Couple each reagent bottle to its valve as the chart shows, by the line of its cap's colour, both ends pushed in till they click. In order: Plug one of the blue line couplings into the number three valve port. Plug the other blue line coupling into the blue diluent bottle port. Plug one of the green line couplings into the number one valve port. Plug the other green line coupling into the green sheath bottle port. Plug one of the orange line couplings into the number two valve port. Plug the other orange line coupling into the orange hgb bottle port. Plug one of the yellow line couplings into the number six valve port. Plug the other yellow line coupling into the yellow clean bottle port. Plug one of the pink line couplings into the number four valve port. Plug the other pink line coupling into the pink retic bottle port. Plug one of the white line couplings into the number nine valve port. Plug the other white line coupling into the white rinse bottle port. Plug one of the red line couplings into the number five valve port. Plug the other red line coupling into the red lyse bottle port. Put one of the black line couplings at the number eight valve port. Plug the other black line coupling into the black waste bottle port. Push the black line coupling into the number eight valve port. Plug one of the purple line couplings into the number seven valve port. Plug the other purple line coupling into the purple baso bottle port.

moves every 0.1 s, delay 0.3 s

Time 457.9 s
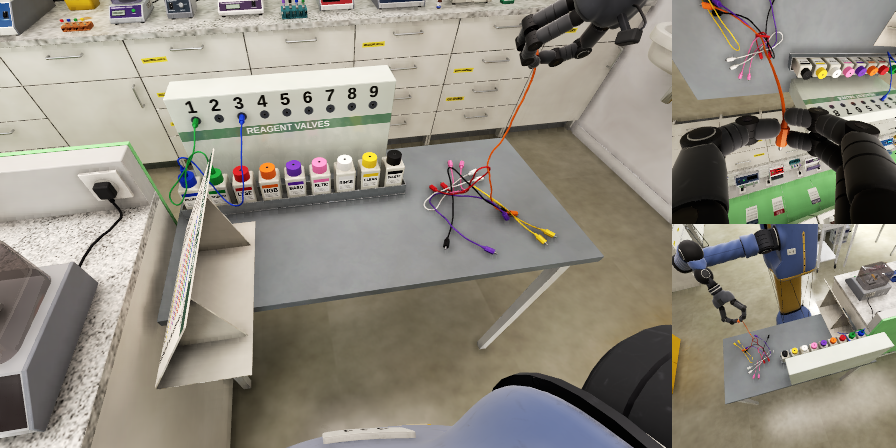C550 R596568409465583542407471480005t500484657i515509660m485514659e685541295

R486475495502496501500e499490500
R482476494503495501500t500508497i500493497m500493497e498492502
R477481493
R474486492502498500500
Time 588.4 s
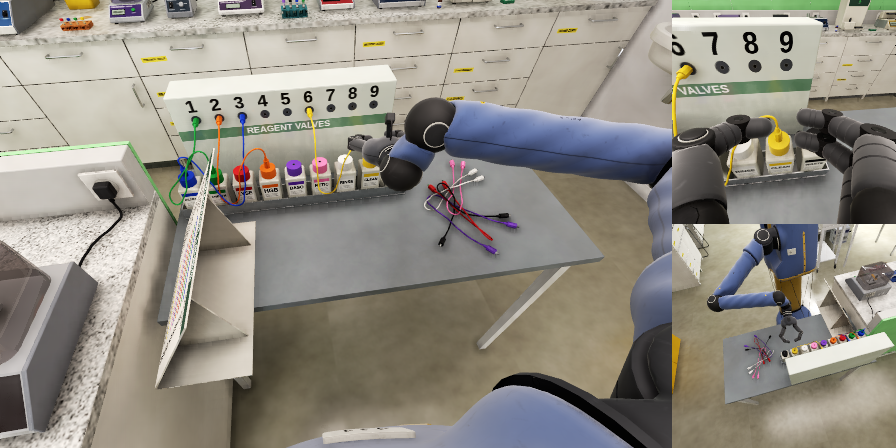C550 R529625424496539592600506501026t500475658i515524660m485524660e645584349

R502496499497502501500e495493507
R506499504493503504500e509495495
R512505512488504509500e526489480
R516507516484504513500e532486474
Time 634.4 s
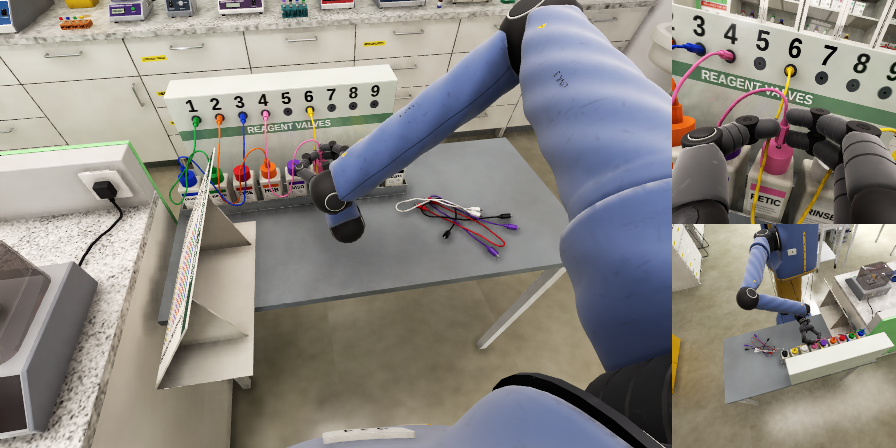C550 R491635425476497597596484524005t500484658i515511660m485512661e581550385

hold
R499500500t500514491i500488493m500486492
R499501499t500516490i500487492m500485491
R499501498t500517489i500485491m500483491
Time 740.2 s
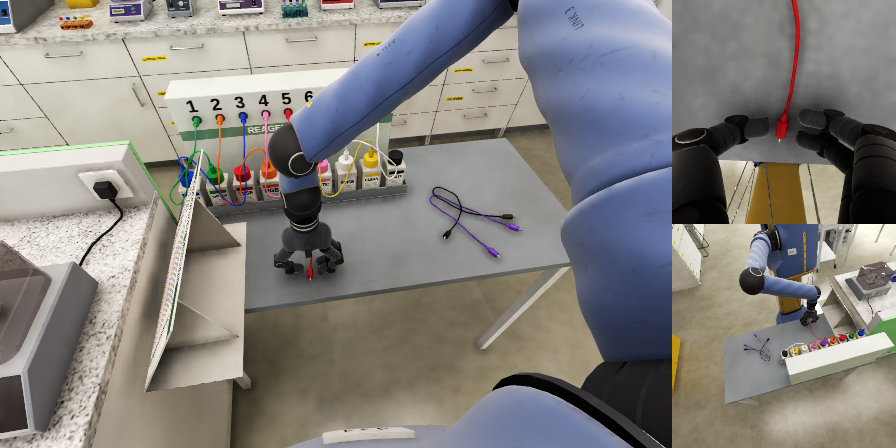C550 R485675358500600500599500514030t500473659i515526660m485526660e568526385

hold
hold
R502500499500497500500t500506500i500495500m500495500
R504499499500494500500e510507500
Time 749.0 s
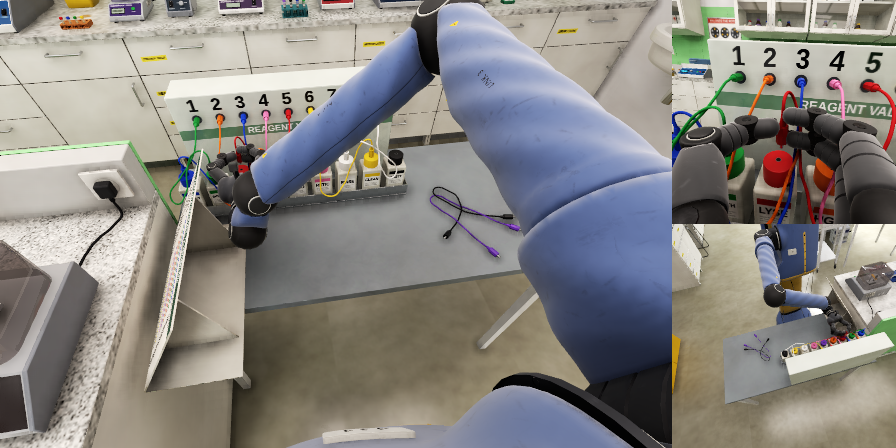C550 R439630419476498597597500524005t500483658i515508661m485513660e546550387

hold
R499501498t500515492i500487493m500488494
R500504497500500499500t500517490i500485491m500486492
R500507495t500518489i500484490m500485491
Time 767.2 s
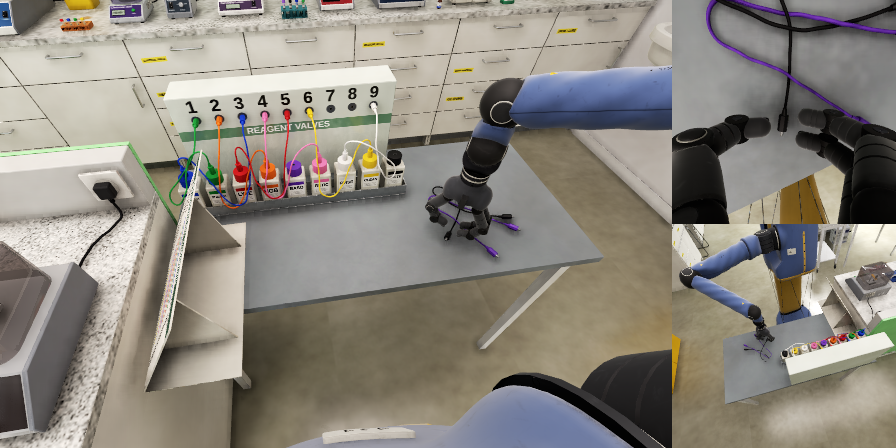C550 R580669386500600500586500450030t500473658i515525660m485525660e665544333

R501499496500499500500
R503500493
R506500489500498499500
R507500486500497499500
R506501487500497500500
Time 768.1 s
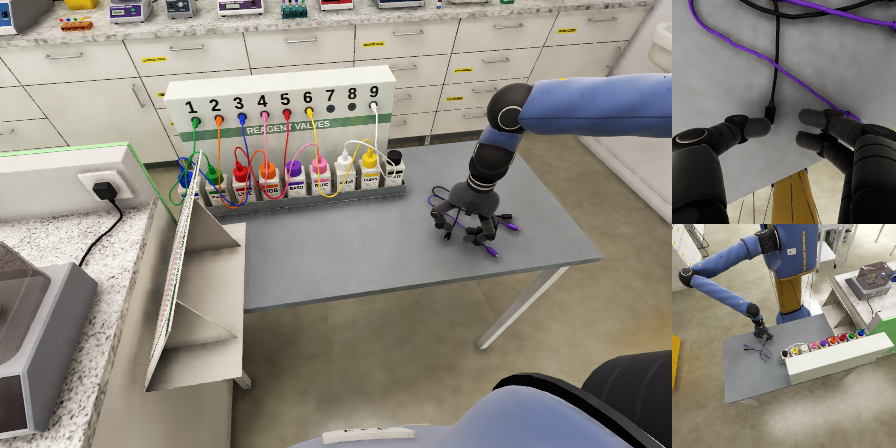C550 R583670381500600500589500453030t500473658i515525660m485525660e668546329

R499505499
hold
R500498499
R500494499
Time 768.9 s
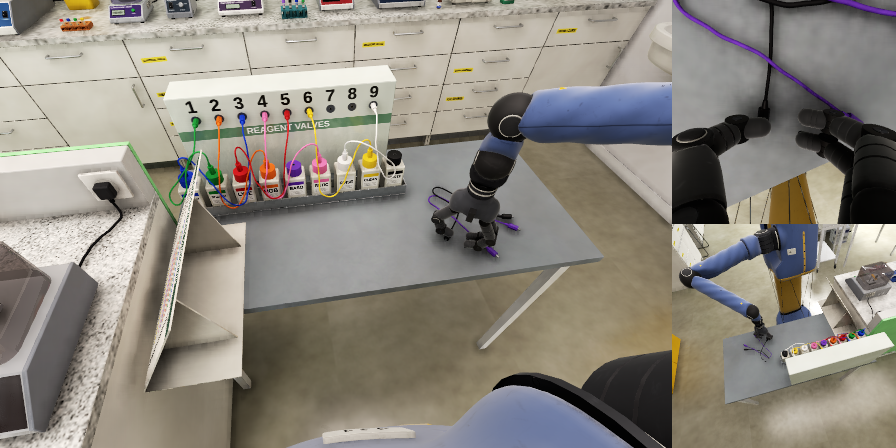C550 R583673380500600500589500454030t500473658i515525660m485525660e668547328

R492495512500503500500e492495510
R493496509500502500500
R495496506501502500500
R497498502
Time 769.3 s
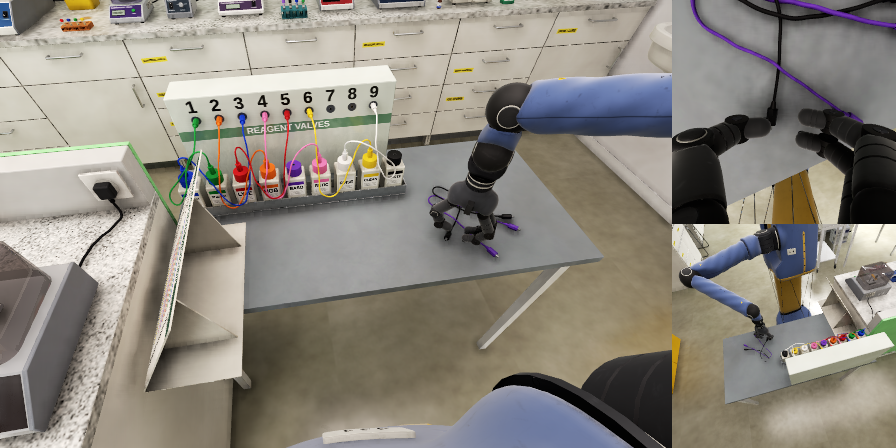C550 R582670383500600500588500452030t500473658i515525660m485525660e666546331

hold
hold
hold
R500502499500498500500
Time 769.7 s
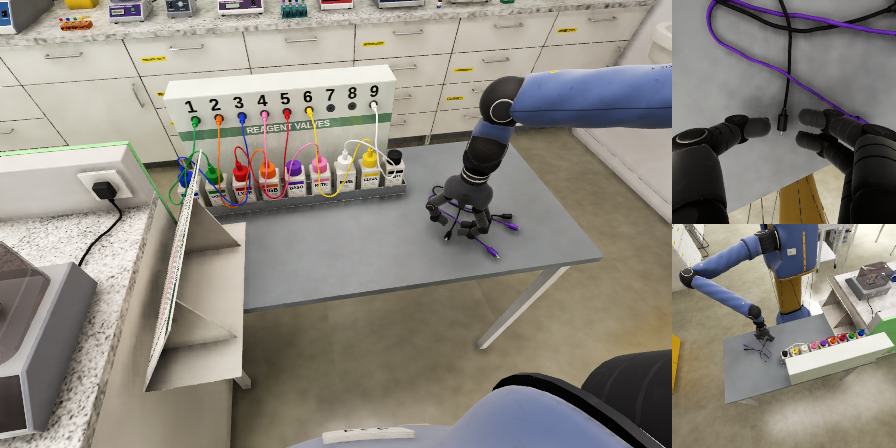C550 R580669386500600500586500450030t500473658i515525660m485525660e664544333

R500506498499496500500
R499511498499496500500
R499514498500497500500
R499513498
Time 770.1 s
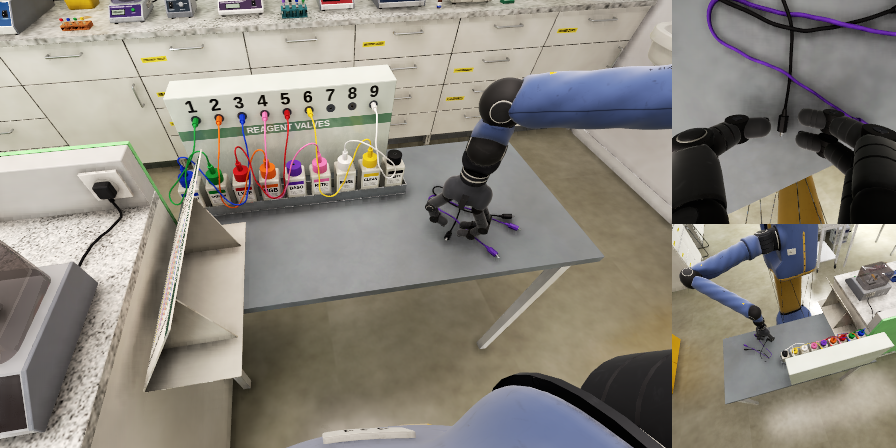C550 R580670386500600500587500452030t500473658i515525660m485525660e664544333

R499510499
R500506499
R500502499
Ri500501500
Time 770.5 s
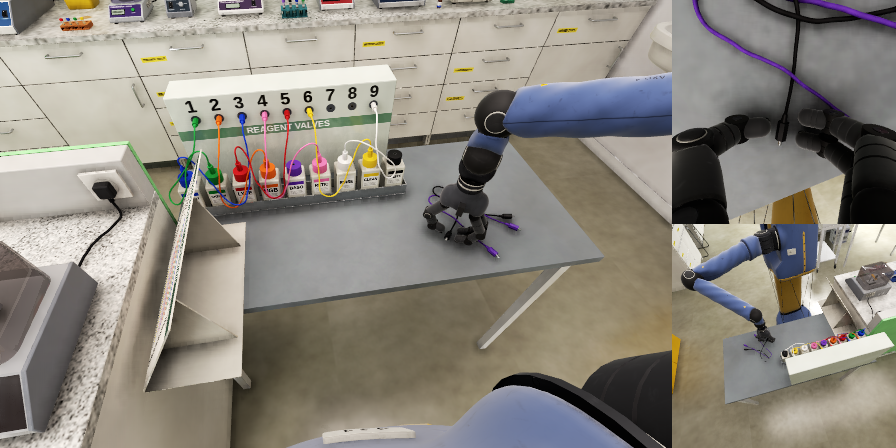C550 R580676385500600499589499455030t500473658i515525660m485525660e663546335

hold
Ri500501501
R499500499m500501501
R499500499500499500500t500503501i500497501m500496501
R501500498500497500500t500504501i500496501
R503499497500495500500t500504500i500495500m500495500
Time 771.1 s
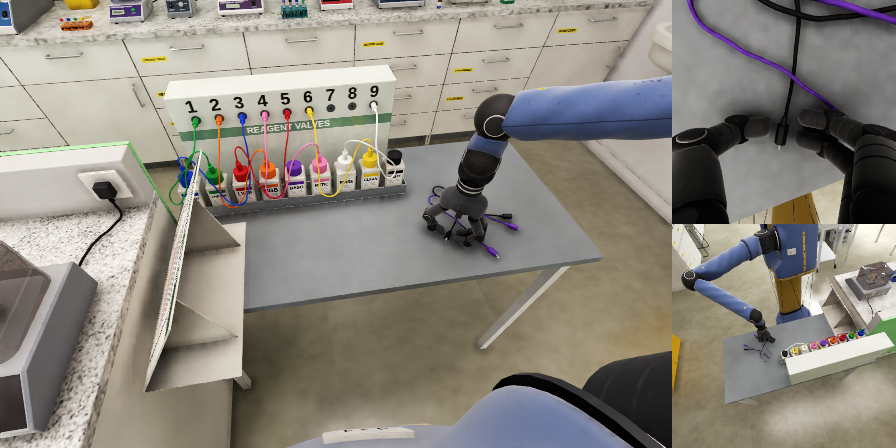C550 R580677386500600499589500455029t500473658i515525660m485525660e663547335

R502499497t500504500i500495500m500495500
Ri500495500m500495500
Rt500503500i500495500m500495500
Rt500503500i500495500m500495500
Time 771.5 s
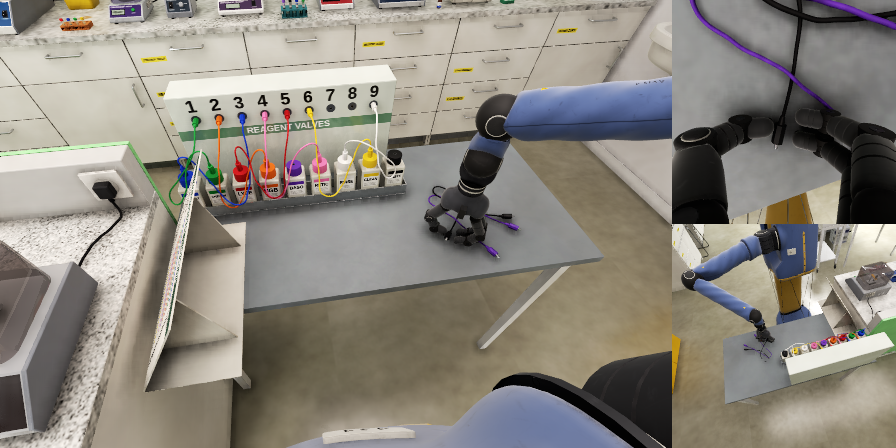C550 R581677385500600499591500459020t500478658i515521660m485520660e664547334

Rt500503500i500495500m500495500
Rt500504500i500495500m500495500
Rt500499500i500495500m500500501
Ri500495500m500501500
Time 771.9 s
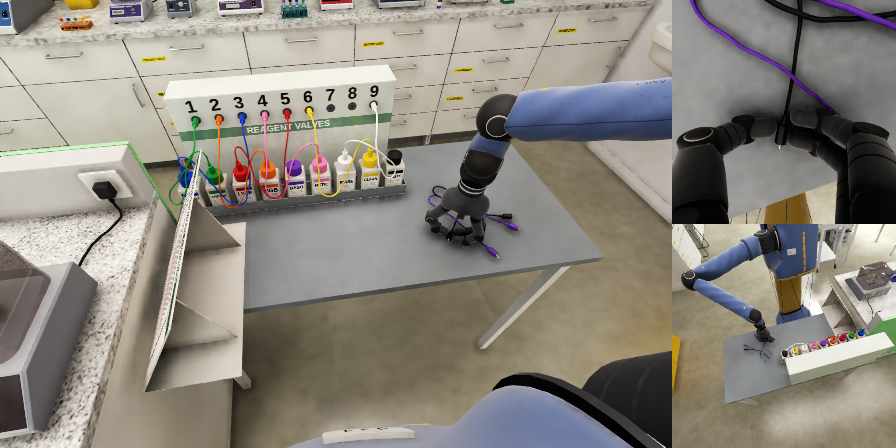C550 R581677385500600499591500459012t500480658i515516660m485515660e664547334

Rt500500499i500499500m500499500
Rt500506498i500498498m500496498
Rt500510496i500495497m500492497
Rt500513494i500492495m500490495
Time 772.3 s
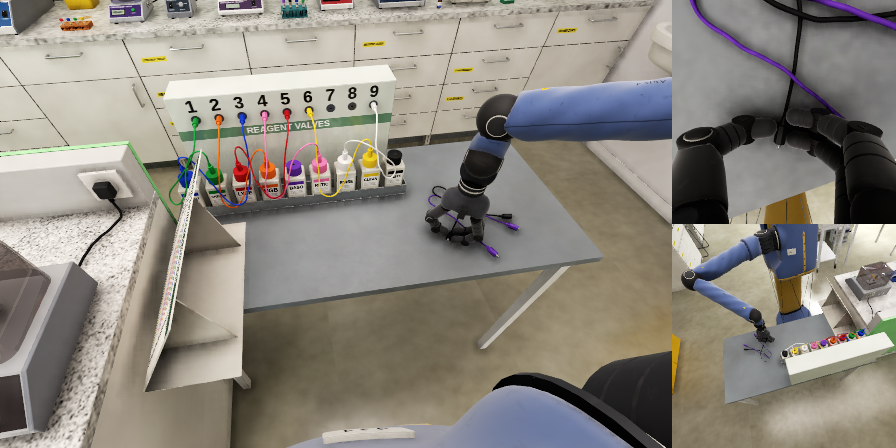C550 R581677385500600499591500459010t500480658i515511660m485514660e664547334

Rt500512494i500491495m500490495
Rm500490495
Rm500489495
Rt500510495i500492496m500490496
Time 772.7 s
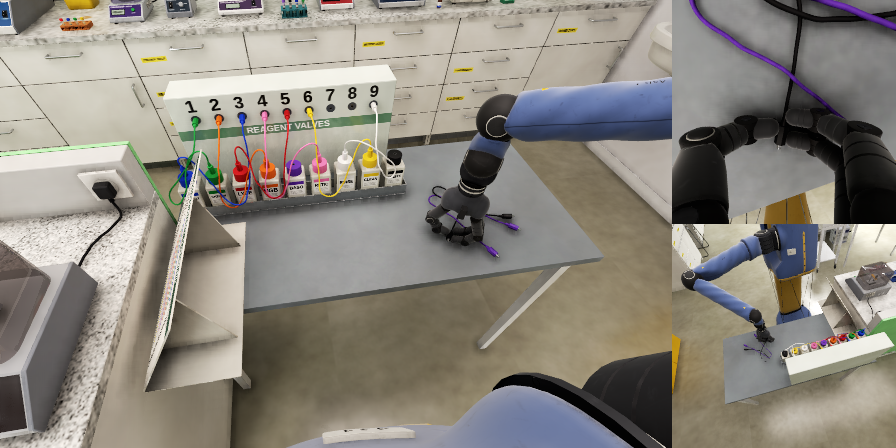C550 R581677385500600499591500459006t500483658i515511659m485513660e664547334

R500497499t500508496i500494497m500492497
R500495499
R499492499
R499489499i500493497
R499488499
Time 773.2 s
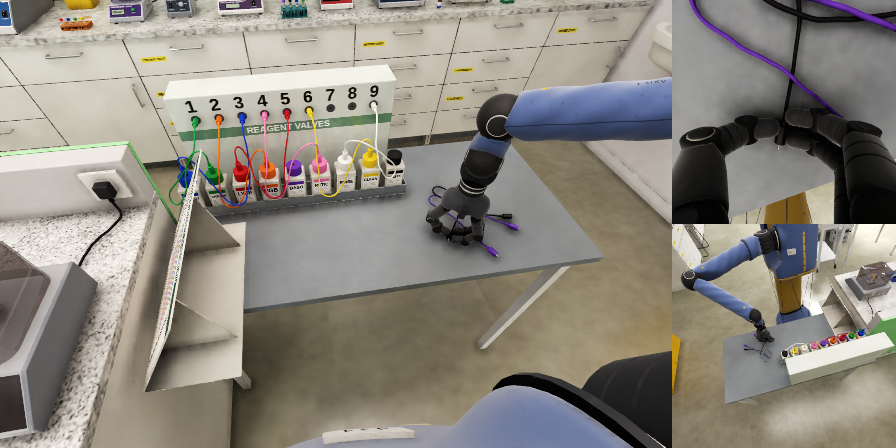C550 R581677385500600499591500459006t500483658i515511659m485513660e664547334

R499488499e501495498
R499491499
R499494499
hold
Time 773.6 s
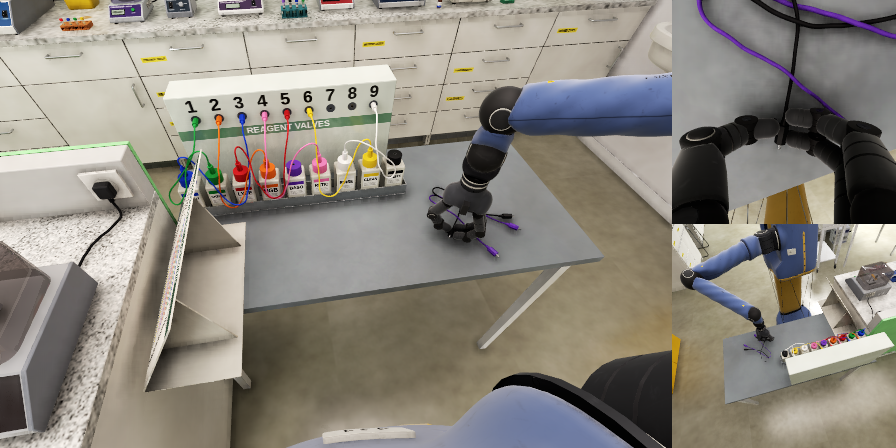C550 R581673385500600500591500459006t500483658i515511660m485513660e665546333

hold
hold
hold
hold
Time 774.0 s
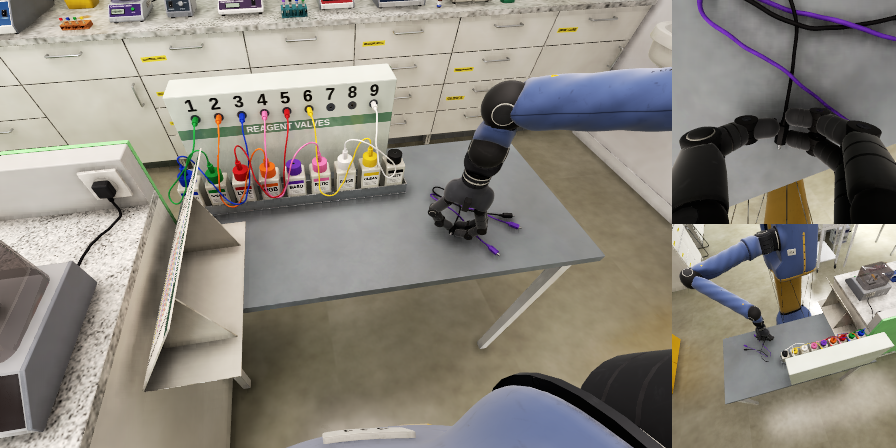C550 R581671385500600499591500459006t500483658i515511660m485513660e665544332

hold
R499498499
hold
R499497500
R498494501
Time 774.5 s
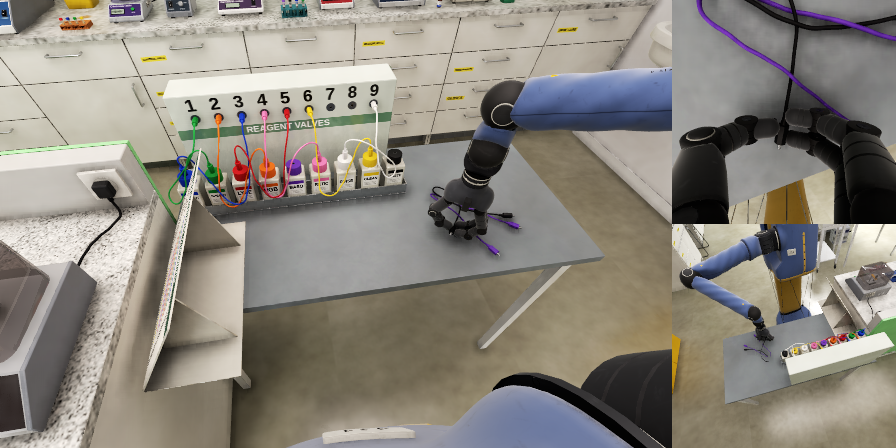C550 R581671385500600499591500459006t500483658i515510660m485513660e665544333

R497489502
R496482503500501500500
R496472504499505501500
R496464505497510502500
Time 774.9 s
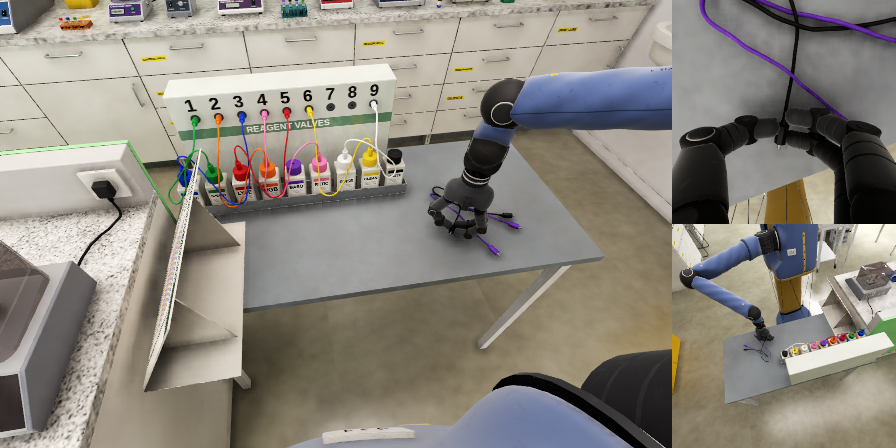C550 R580670385500600499591500459006t500483658i515511660m485513660e665544333

R495456506495515503500t500509495m500491495e501487497
R495451507494518504500t500511495i500492496m500490495e503485495
R494448508494520506500t500512494i500491496m500489495e503487493
R494447508494521506500t500512493i500491495m500488494
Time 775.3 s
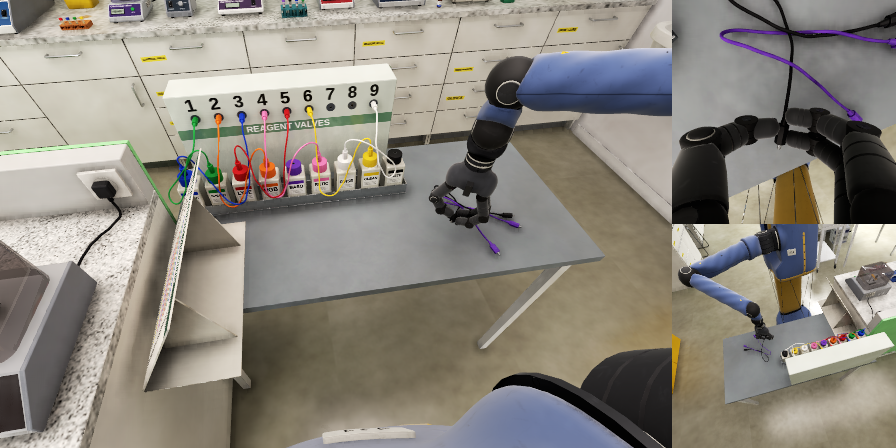C550 R579659388498600498588501452006t500483658i515511660m485513660e665541332

R495447508494521506500t500512493i500490495
R495448508495521507500
R494448507496521508500
R495447506496522509500e510496484
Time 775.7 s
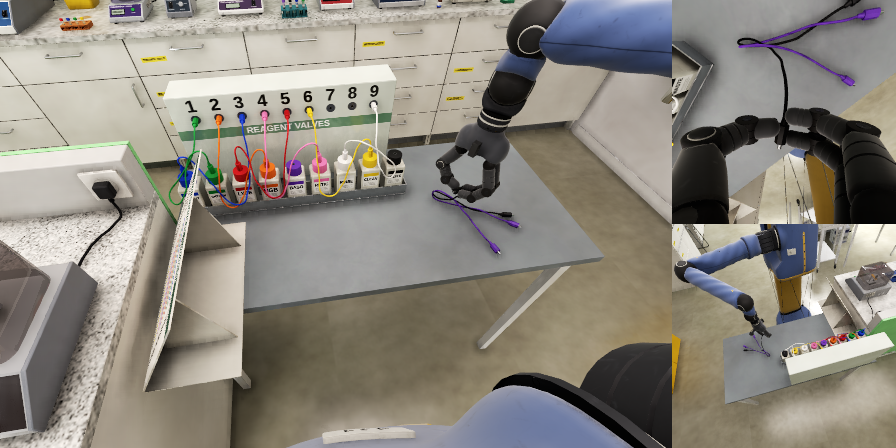C550 R577637391488599492569503428005t500484659i515510660m485513661e667535328

R496446505497524510500e512498480
R496446504497525511500e516504476
R497447502498526512500e519508471
R498448501500527513500
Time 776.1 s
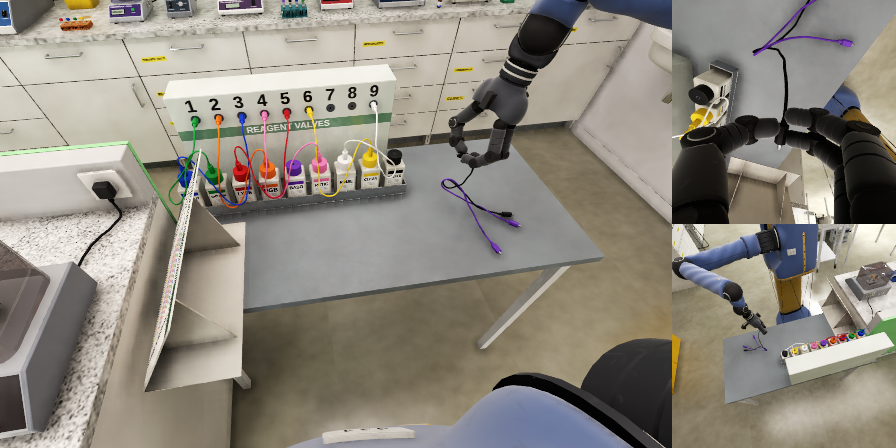C550 R574611395471595493537505407005t500484659i515510660m485513661e672533319

R498449500502527514500
R498450499502526513500
R499456498503523510500
R498462498503520508500
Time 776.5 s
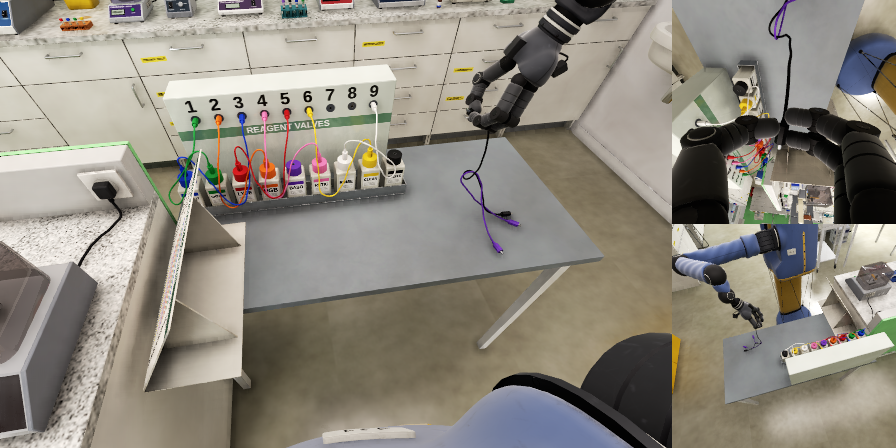C550 R573591397456589505501507400005t500484659i515510660m485513661e678536310

R498468498502516506500
R498473498502513504500
R496474497502512503500
R494474495502512503500t500509495i500493496m500491495
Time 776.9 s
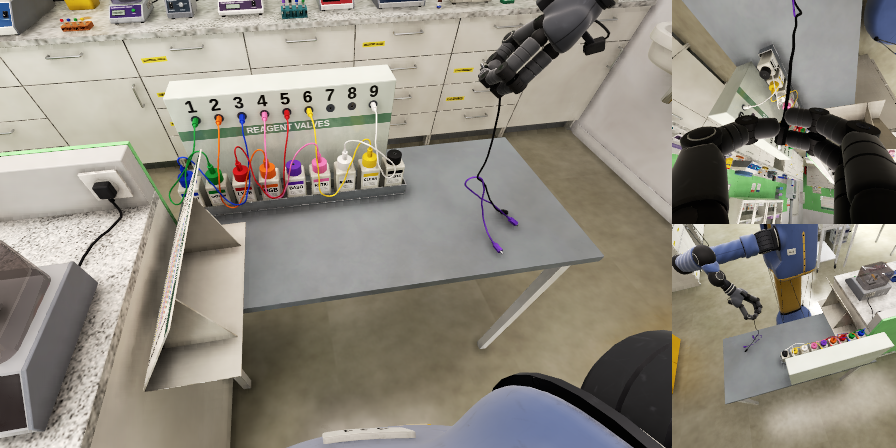C550 R572569397448580529462508408005t500484659i515510660m485513661e684541298

R490475493501512502500t500510494m500490495
R486475492501512502500t500511494i500491496m500489495
R482476491500513502500t500513493i500490495m500488494e496486506
R481478490499514501500
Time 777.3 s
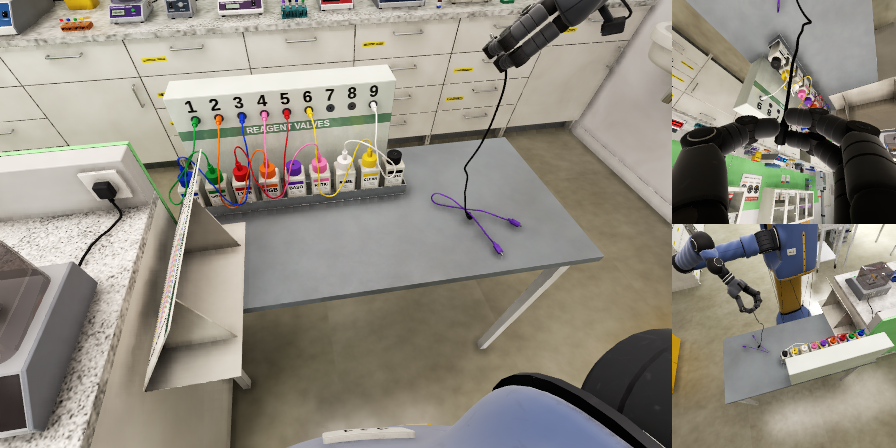C550 R571560397450577539446508416005t500484659i515510660m485513661e684540297

R480482490495515500500
R479487490491516501500
R481491492489516501500e484469519
R483494492489514501500e485465511
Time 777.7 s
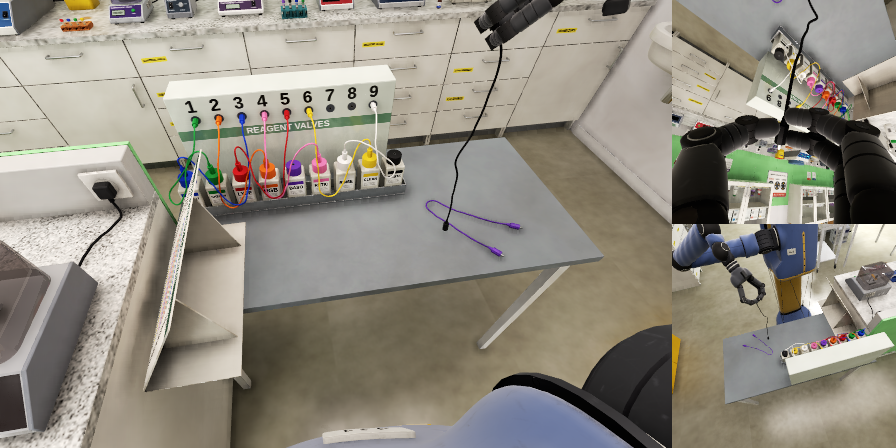C550 R565550394457576549430506429005t500484659i515510660m485513661e681533302

R484494491490513502500e486468507
R483494490490512502500e487471506
R482496490492509502500e488474504
R481497491495505501500e491479501
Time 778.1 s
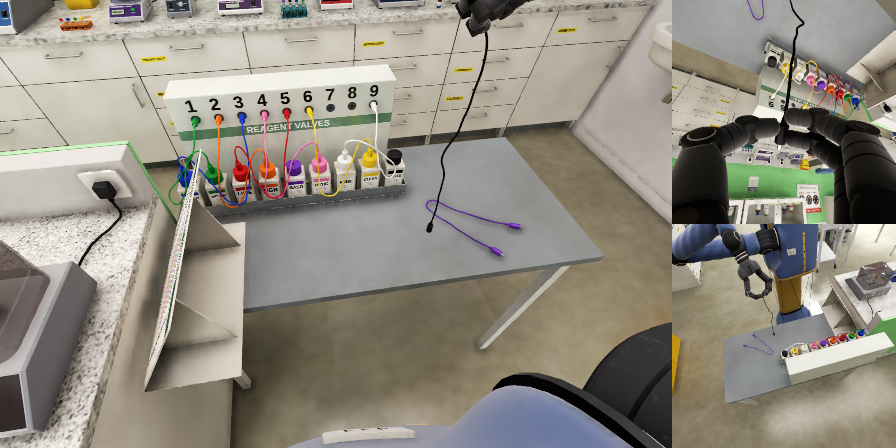C550 R557546391467583545415495447005t500484659i515510660m485513661e674517311

R482498491e494483498
R485499492499501500500t500510494i500492496m500490495e497488497
R489498493t500509495i500493496e499494498
R492499495e501500499
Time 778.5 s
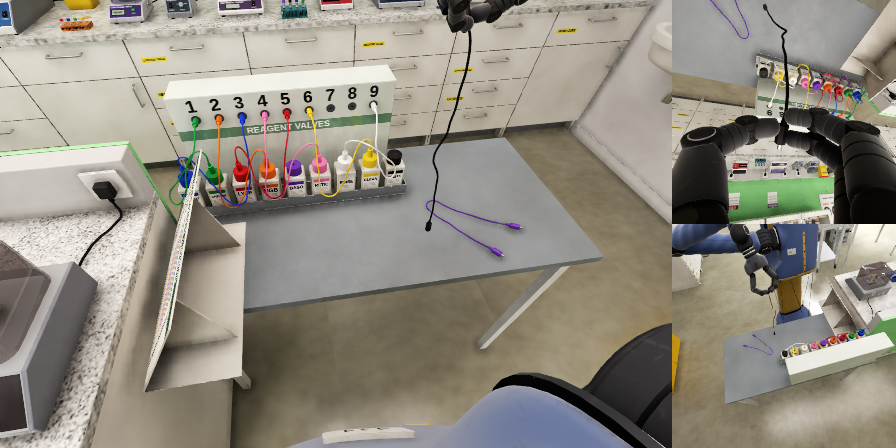C550 R549545387471587540409487461005t500484659i515510660m485513661e668503313

R495498497e502503500
Re504505498
hold
R499499498
